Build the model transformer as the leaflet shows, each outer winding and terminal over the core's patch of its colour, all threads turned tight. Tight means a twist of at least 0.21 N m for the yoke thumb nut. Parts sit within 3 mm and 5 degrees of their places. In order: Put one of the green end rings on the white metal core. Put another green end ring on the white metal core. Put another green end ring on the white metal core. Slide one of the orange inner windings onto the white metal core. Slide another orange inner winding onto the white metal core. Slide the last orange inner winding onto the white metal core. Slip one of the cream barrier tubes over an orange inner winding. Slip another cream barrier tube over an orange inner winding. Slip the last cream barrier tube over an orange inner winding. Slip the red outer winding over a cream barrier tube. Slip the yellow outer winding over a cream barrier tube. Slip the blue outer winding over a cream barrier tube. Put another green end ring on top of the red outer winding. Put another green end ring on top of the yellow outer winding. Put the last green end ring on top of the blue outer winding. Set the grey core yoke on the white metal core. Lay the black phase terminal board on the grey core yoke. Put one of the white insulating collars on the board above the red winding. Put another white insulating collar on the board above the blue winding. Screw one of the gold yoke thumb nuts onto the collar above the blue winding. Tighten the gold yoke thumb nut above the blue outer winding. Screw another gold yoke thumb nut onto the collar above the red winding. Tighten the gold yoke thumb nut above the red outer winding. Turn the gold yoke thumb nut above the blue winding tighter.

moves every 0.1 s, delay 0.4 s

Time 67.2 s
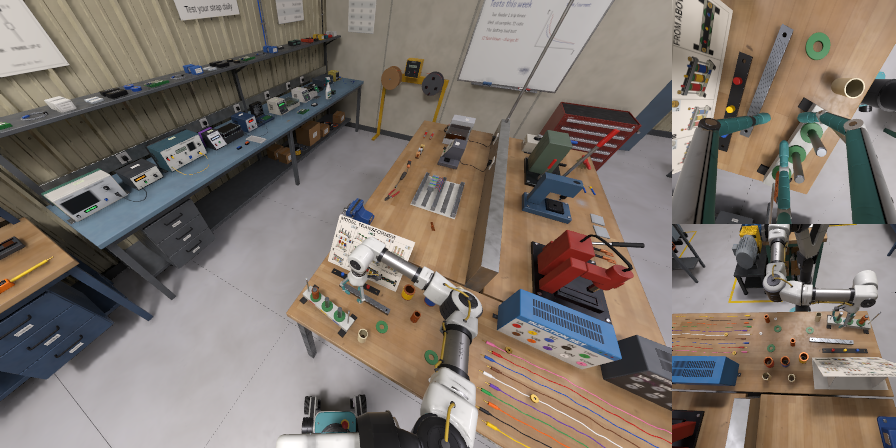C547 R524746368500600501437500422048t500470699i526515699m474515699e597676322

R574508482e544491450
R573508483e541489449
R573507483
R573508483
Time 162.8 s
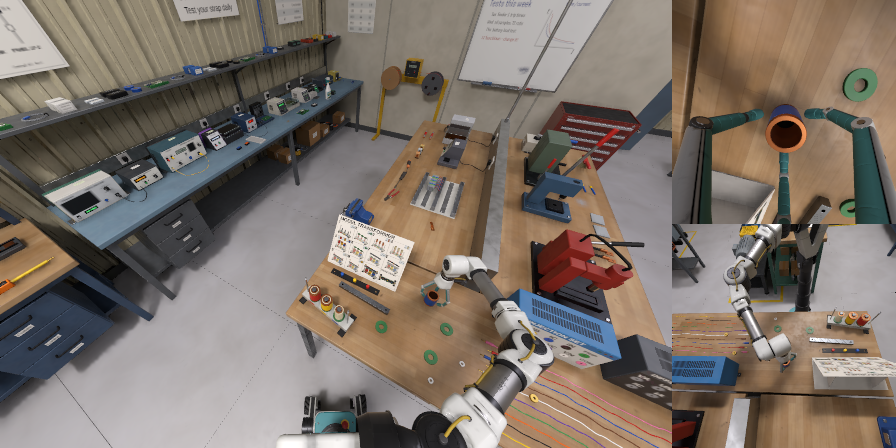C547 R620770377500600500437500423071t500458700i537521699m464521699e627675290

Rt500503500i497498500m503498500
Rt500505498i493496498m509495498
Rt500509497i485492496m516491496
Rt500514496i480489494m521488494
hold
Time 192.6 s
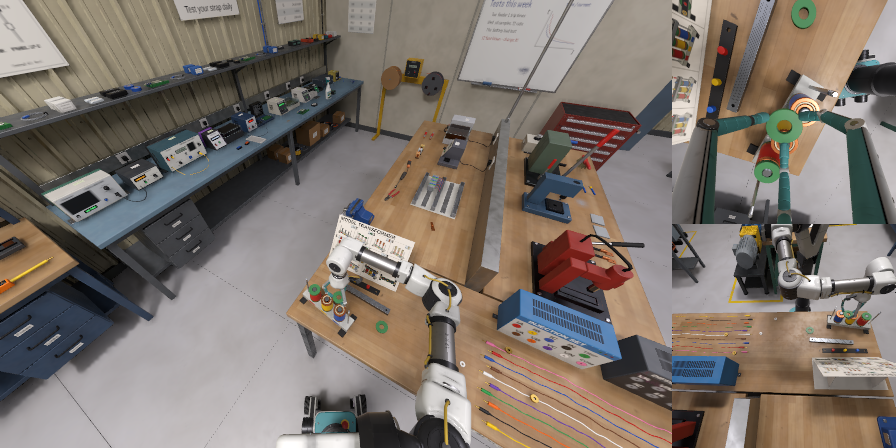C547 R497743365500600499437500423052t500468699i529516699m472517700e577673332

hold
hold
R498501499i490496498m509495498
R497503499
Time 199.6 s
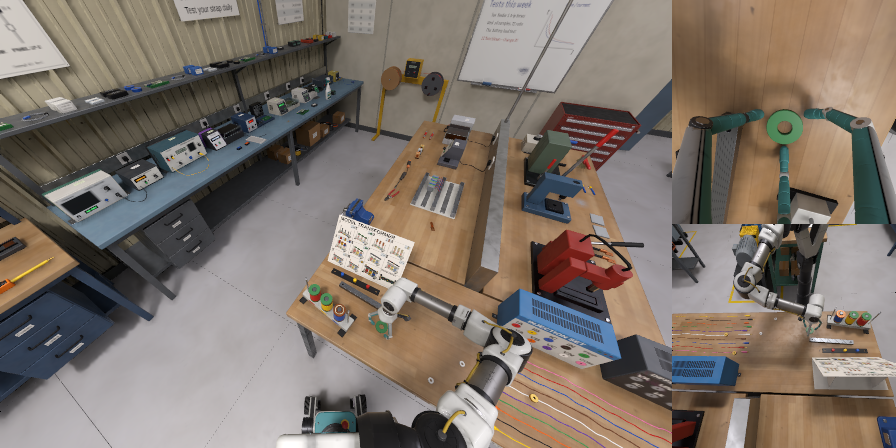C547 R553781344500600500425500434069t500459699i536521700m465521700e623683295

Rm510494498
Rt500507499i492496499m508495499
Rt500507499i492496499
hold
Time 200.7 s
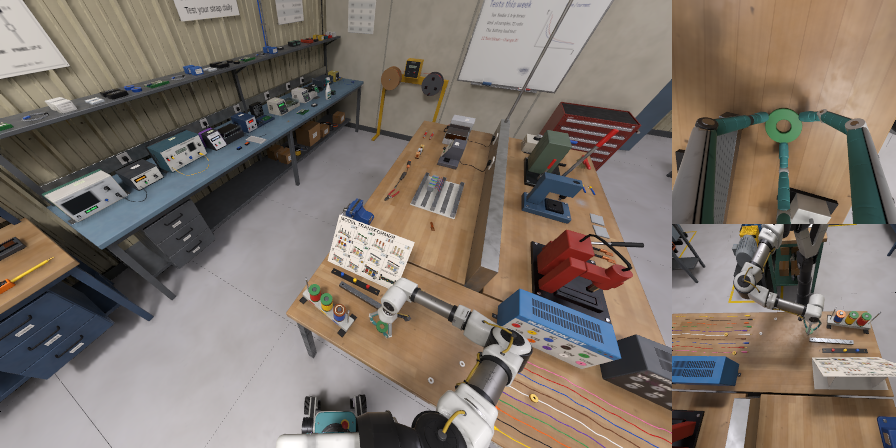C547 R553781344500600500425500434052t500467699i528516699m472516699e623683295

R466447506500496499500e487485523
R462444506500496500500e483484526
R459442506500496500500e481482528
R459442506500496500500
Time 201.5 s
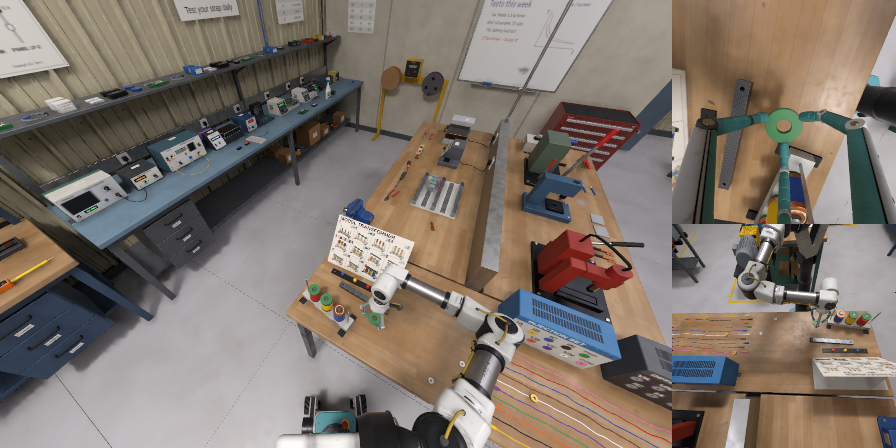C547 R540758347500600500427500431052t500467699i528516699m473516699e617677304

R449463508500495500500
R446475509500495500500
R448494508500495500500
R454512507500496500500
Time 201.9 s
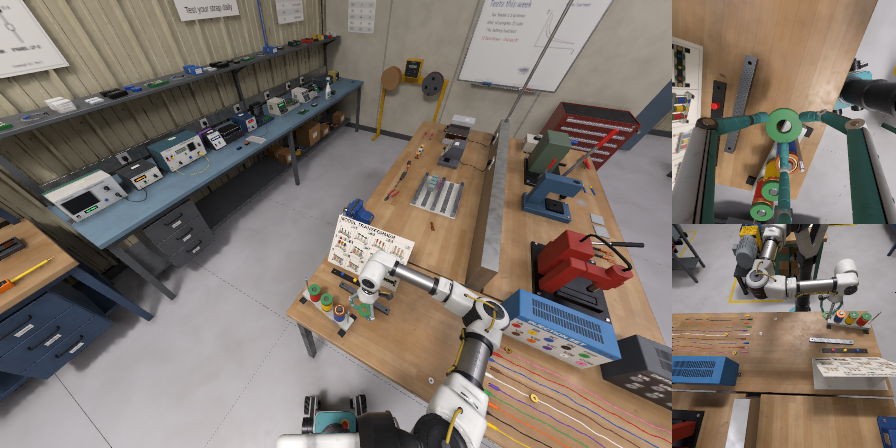C547 R527741349500600500431500428052t500467699i528516699m473516699e608672314

R466527505500497500500
R478535503501498500500
R488533501
R494525500
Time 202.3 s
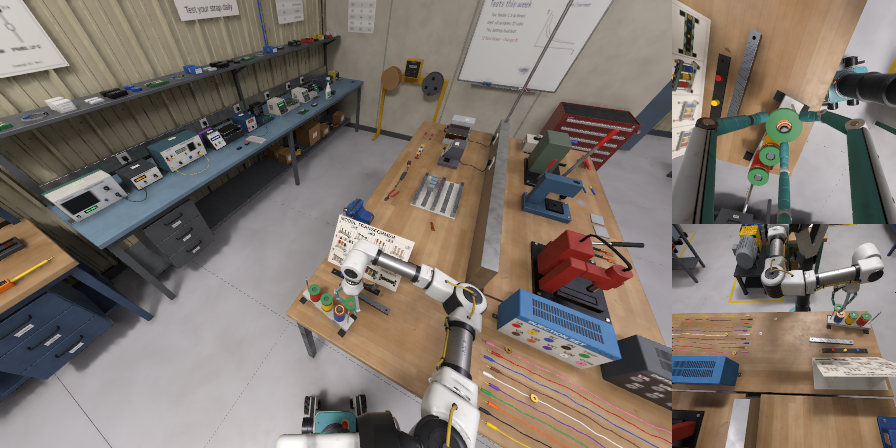C547 R510732353500600499435500424052t500467699i528516699m473516699e592669326

R496515499
hold
Ri491496498
hold
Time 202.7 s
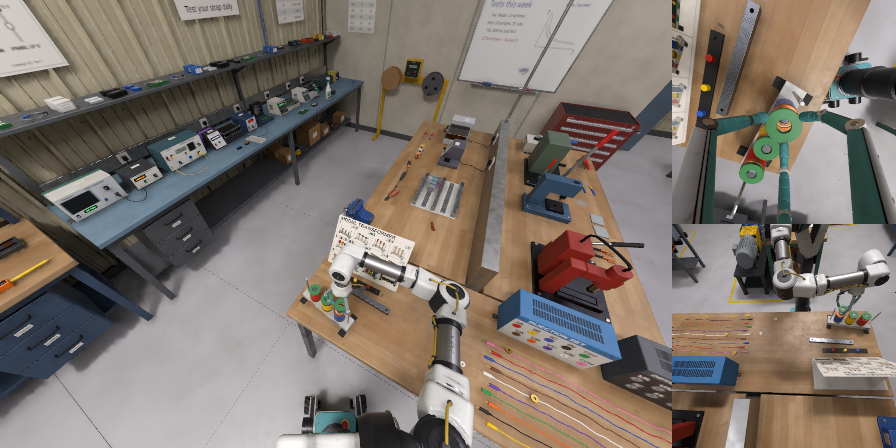C547 R504741354500600500437500423052t500467699i528516699m473516699e588673327

hold
R499500498
R498502498
R498506498
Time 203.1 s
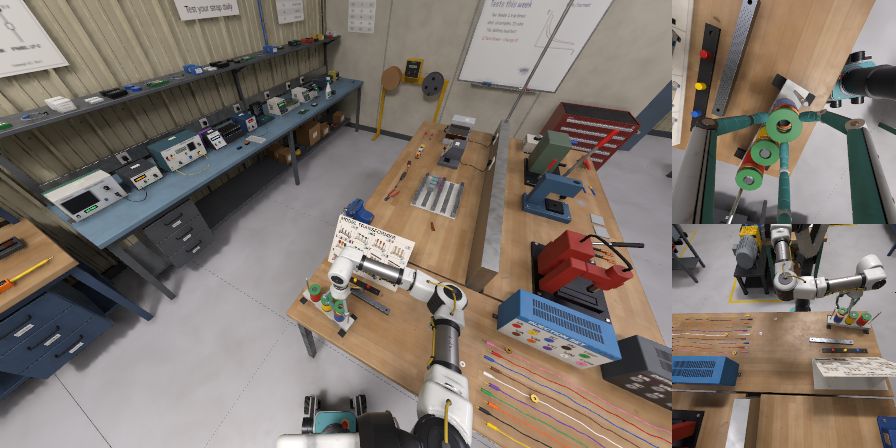C547 R503745354500600500437500423052t500467699i528517699m473516699e587675327

R497509498
R498511498
R498512498
R498511499
R499509499
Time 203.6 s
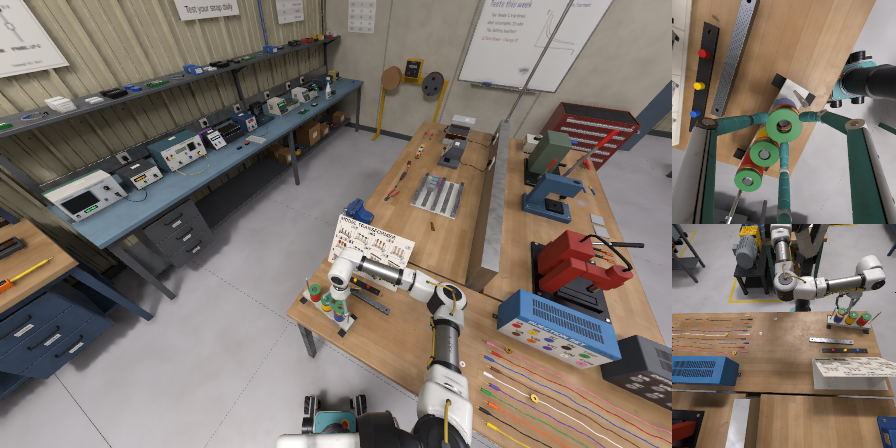C547 R503746354500600500437500423052t500467699i528517699m473516699e587676327

R499507499
hold
R499502499
hold
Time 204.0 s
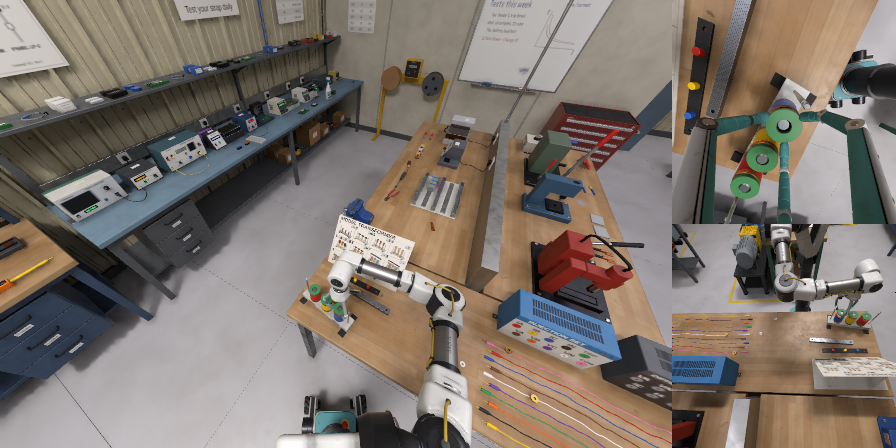C547 R502750354500600500437500423052t500467699i528517699m473516699e587678327

hold
hold
Rt500504500i493496499m507497499
Rt500501500i498499500m502499500
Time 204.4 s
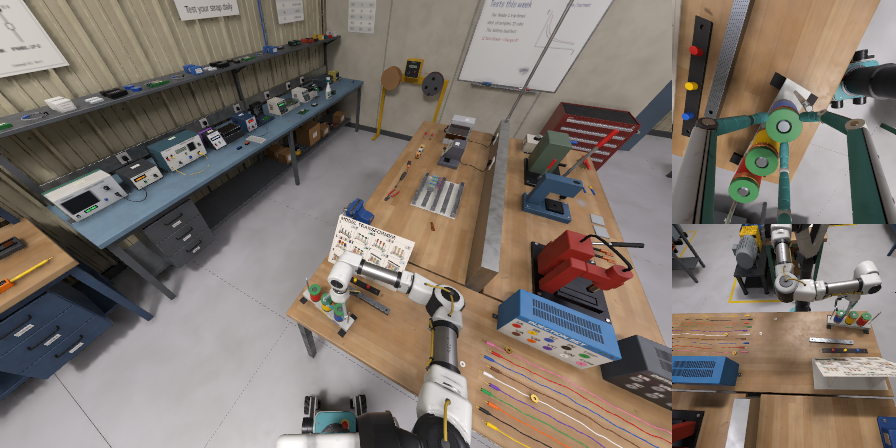C547 R502752354500600500437500423052t500467699i528517699m473516699e587679327

Rt500499500i501500500m499500500
Rt500499500i501501500m499501500
Rt500498500i502501500m498501500
Rt500498500i502501500m498501500
Rt500496500i503502500m496502500
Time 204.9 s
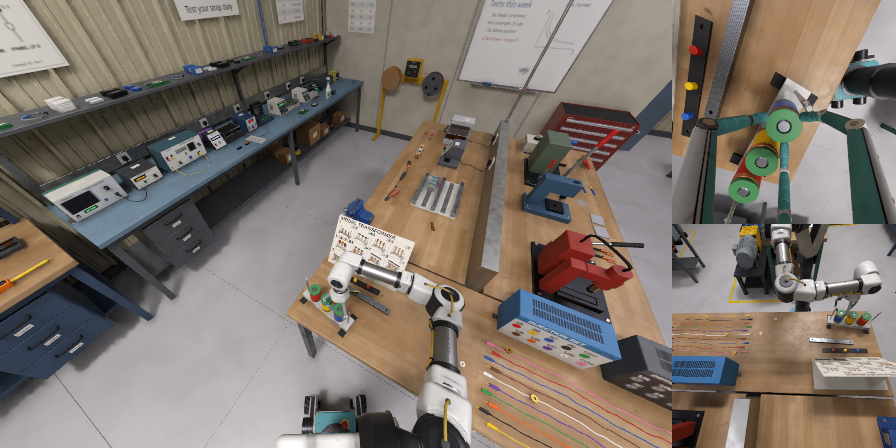C547 R502752354500600500437500423054t500466699i529517699m472517700e587679327

hold
Ri502501500
hold
Rt500498500i503501500m497501500
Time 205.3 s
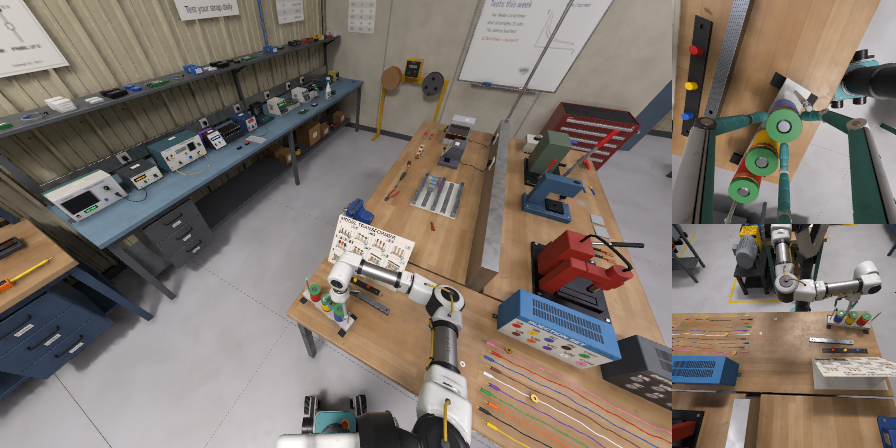C547 R502752354500600500437500423058t500464699i531518699m470518700e587679327

R499494499t500497500i503502500m497502500
R499486499e502491501
R500473500
R503461501500499500500t500503500i498498500m502498500
R508454506t500503500i497498500m503498500
R515455511500498500500t500507499i491495499m509495499
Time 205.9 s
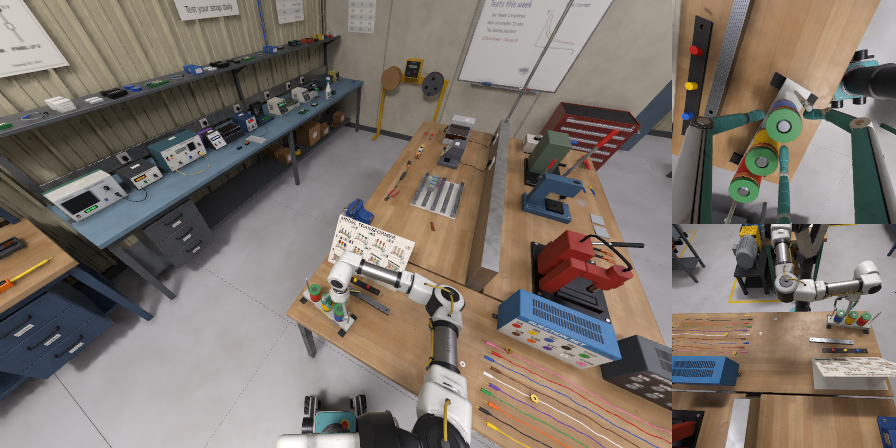C547 R502751354500600500437500423068t500459699i535520699m465520699e587679327

R523470518500498500500t500502500i497499500m502499500
R530491523500497500500t500504499i495497499m505497499
R534515526500497500500t500499501i502501501m498501501
R536533528500497500500
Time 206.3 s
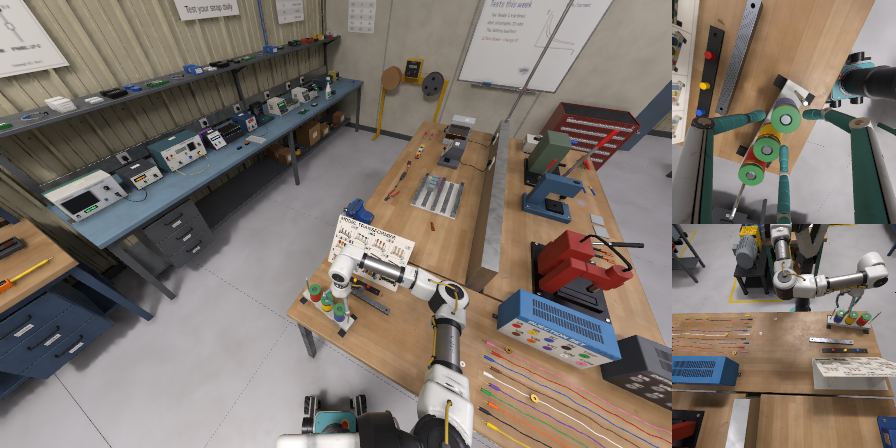C547 R504740355500600500437500422063t500462699i533519699m467519699e588673327

R537545529500497499500
R537550529500496499500
R536553528
R535553527501496500500
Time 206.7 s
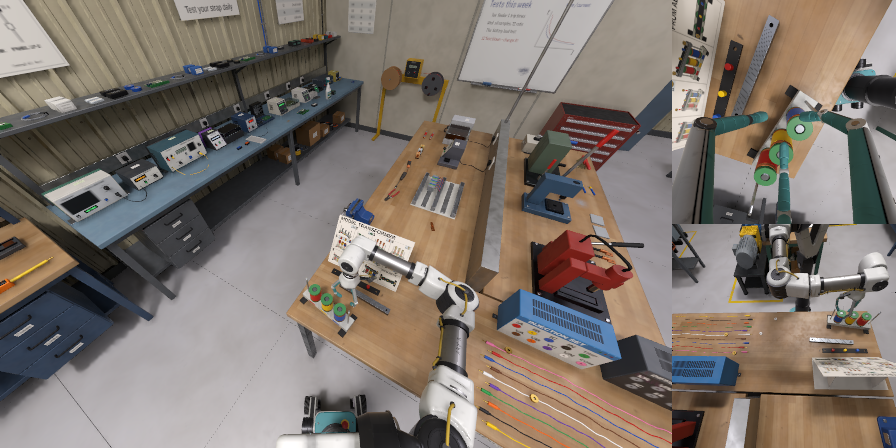C547 R513738362500600500440500420056t500465699i530517699m470517699e593670325

R531550523
R526544519501497500500
R518534513
R510524508
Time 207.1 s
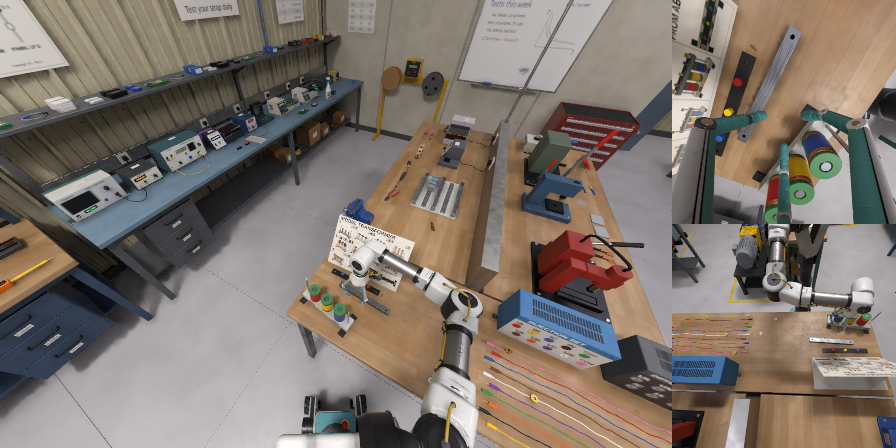C547 R526756373500600499443499418059t500464700i531518700m469518700e598678321

R504513504
hold
hold
hold
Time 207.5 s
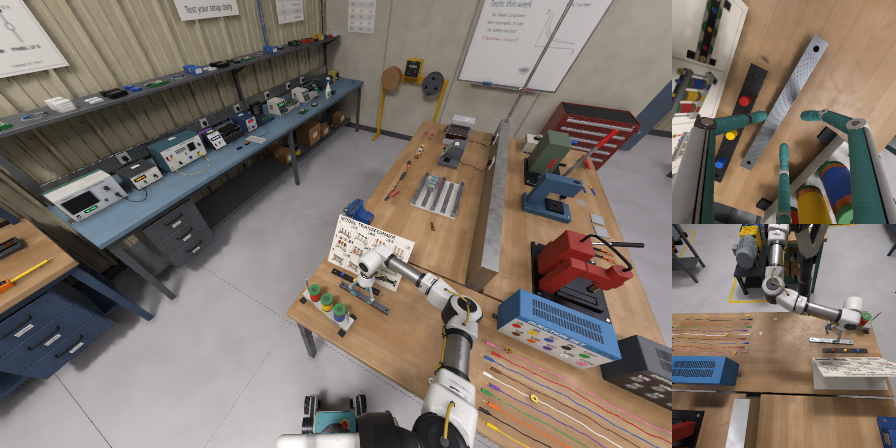C547 R533768378500600499445499416059t500464700i531518700m469518700e598682319

hold
R499501499
R499505499
R499511499
R499517499
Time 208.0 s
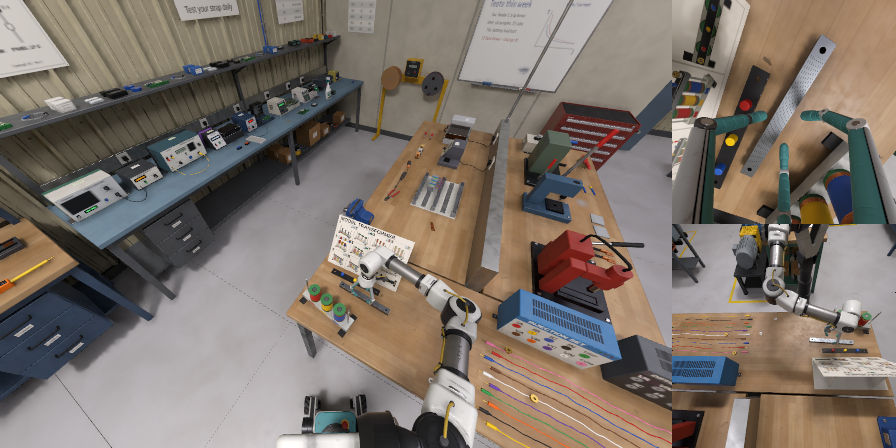C547 R533770379500600500445500416059t500464700i531518700m469518700e598683319

R499519499
R499519498
R499514498500501500500
R499509499
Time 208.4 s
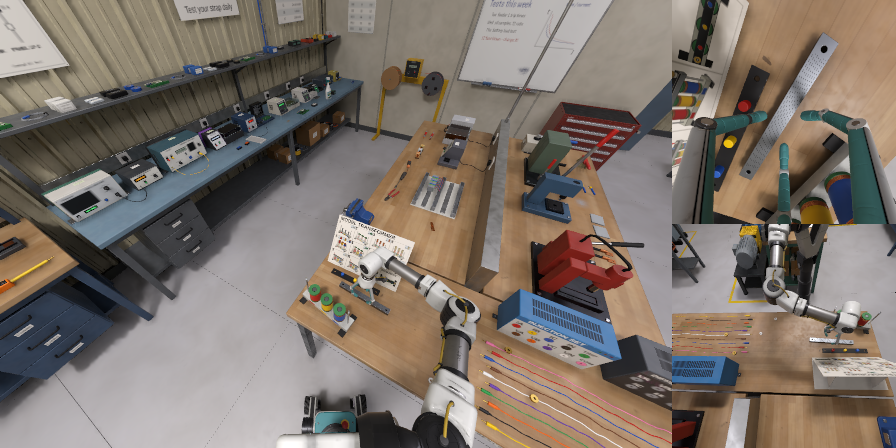C547 R533772379500600500445500416059t500464700i531518700m469518700e598684319

hold
R499501499
hold
Rt500503500i497498500m503498500
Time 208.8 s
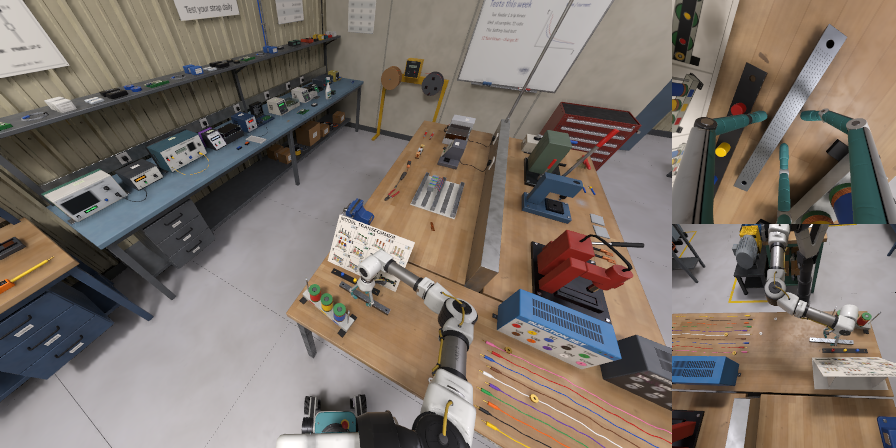C547 R533778378500600500445500416059t500464700i531518700m469518700e597687319

Rt500509500i492495500m508495500
Rt500513500i489494500m511493500
Rt500513500i489494500m511494500
Ri489494500m511494500
Rt500508497i492495497m508495497
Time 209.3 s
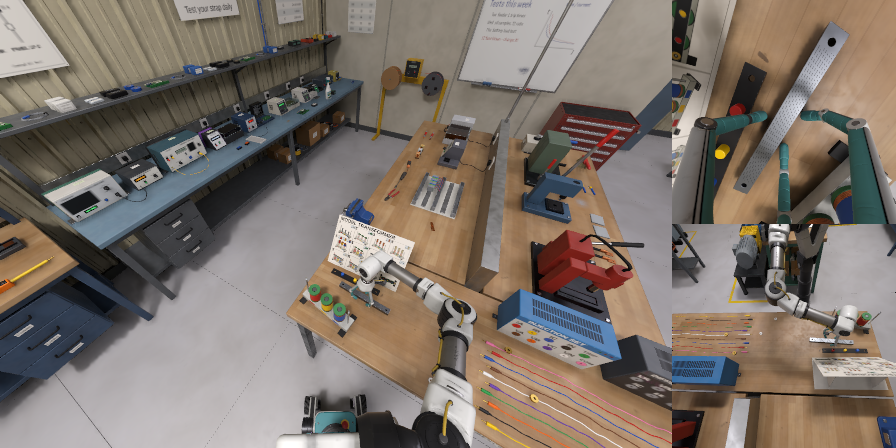C547 R533779379500600500445500417057t500464700i530518700m470518700e596687319

Rt500522491i478485489m522484489
Rt500536485i466476480m535476480
Rt500540484i468474481m533474480
Rt500540483i479474486m521473485
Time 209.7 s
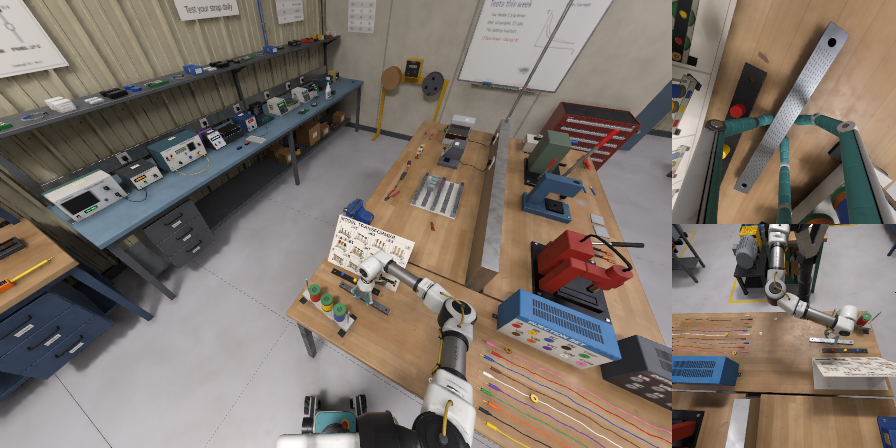C547 R533779379500600500445500417033t500475701i518512700m482512701e596687318

Rt500537485i481473486m519472486
Ri482472487m518471486
hold
Ri484472487m516471487
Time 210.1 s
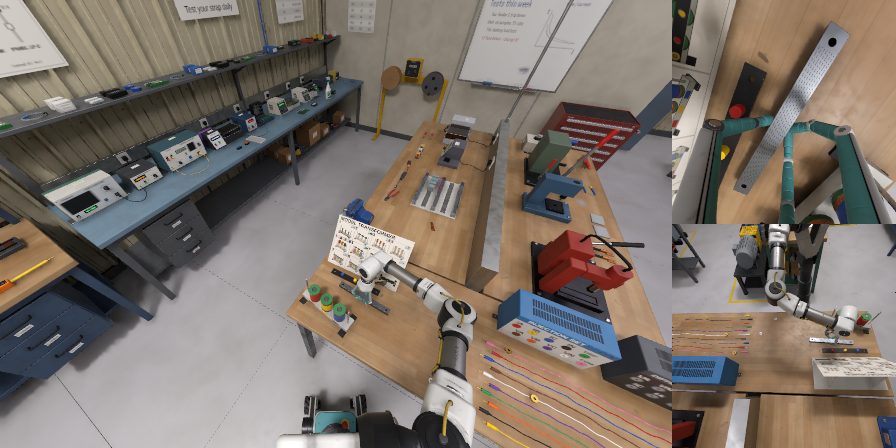C547 R533779378500600500445500417018t500476699i505510695m496510695e596687318

hold
Ri486471487m514470487
hold
R500497500t500539484i487470488m512469488
Ri488470489
R500496500i489470489m511469488
Ri490470489m510469489
Ri492470490m509469489
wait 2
R499494500
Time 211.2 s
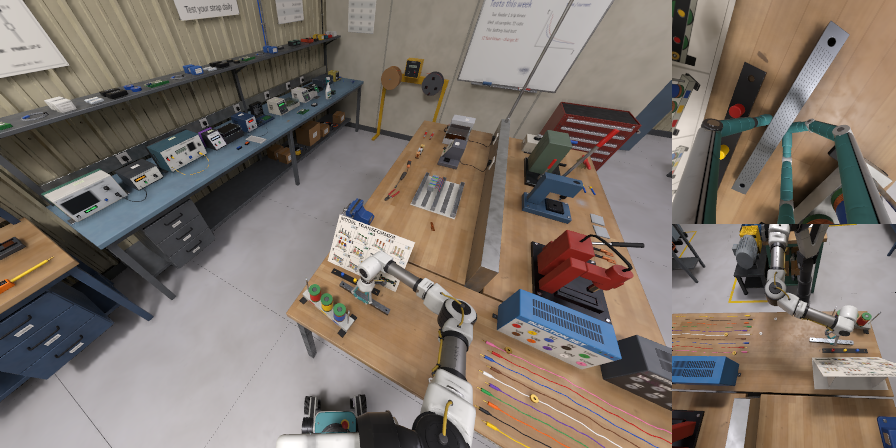C547 R533779378500600500445500417017t500474699i505509695m495508695e596687318

R499491500
R497482499
R494471498t500542483m508470489
R486458496
R478445495501501500500e497478509
R467442492501502499500e490477513
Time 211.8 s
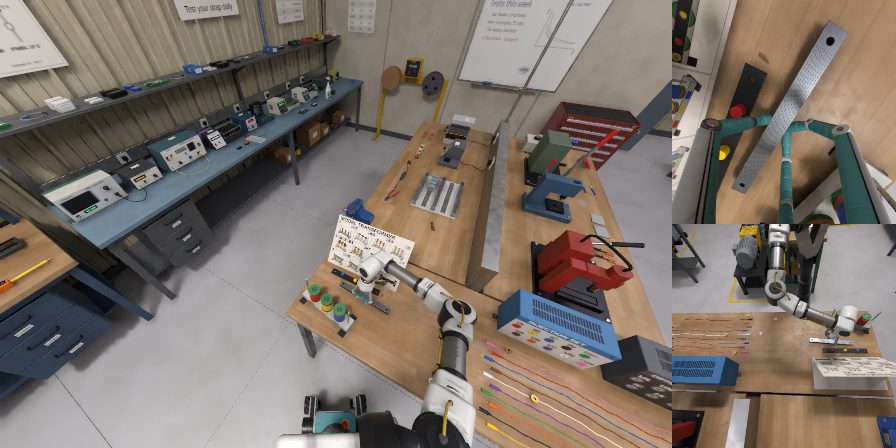C547 R534779378500600499445500417017t500473699i505507696m495507696e596687318

R458442491501503499500e483478516
R452445489500503499500e477480518
R450447489500503500500e474481518
R450447489500503500500e472480518
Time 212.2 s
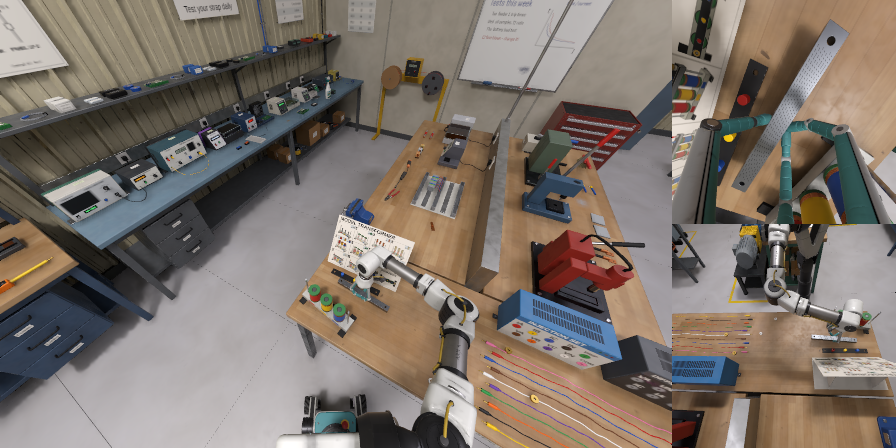C547 R529768377500600500444499417017t500473699i505507696m495507696e596683319

R450448489500503500500i493471490m508471490e471479517
R450448489500503500500
R451449489501503500500
R455456490501503500500
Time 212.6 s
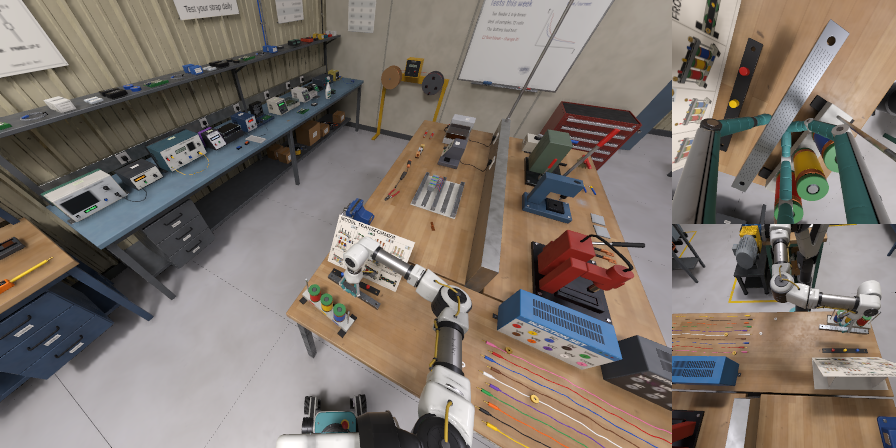C547 R515752375500600500441500419017t500473699i505507696m495507696e590677324

R462464491
R473475493
R482483495500501500500
hold
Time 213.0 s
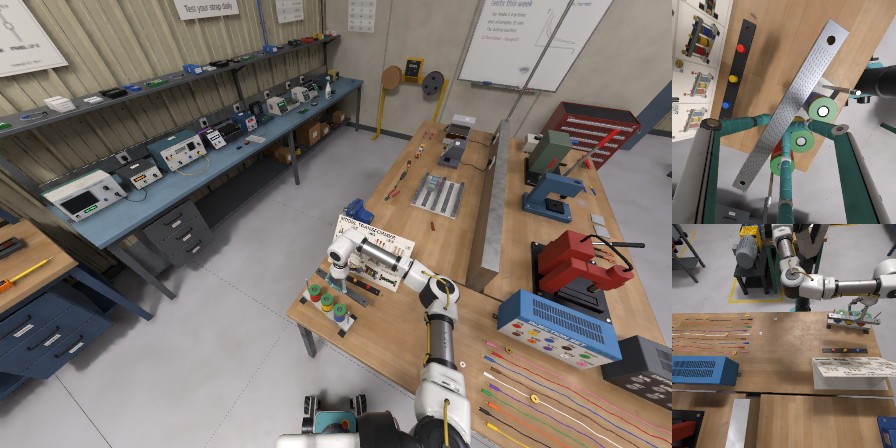C547 R500737372500600500439500421017t500473699i505507696m495507696e580670330

hold
R498494498
hold
R499495498501500499500t500543482m507471490
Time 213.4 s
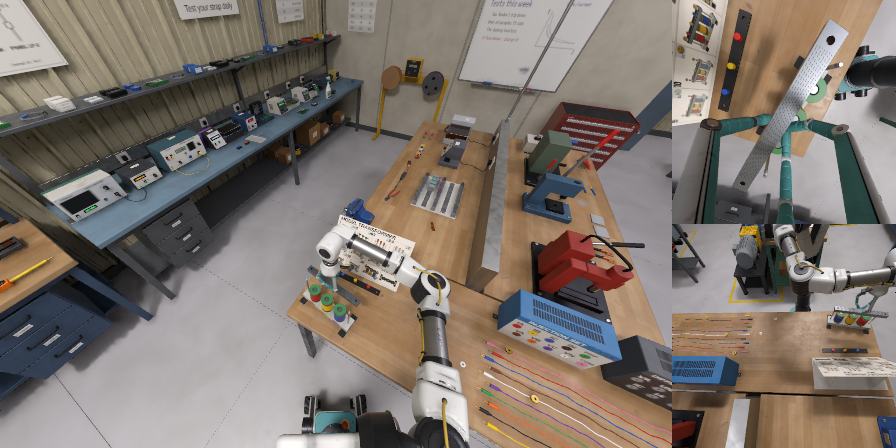C547 R493731370500600500437500422017t500473699i505507696m495507696e573667333

hold
hold
R497495496
R495495493
R491496489
